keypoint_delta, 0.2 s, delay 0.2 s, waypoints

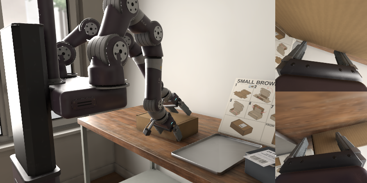R 138 374 1031, 37 77 52, -74 -10 67, 94. L 231 328 1228, 65 73 22, -52 21 83, 93. Base. Camera 411, 0 16 99, 100 3 0

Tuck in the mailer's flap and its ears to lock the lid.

R499459471476497519529504477 L497467504497504502499504493 B500500500
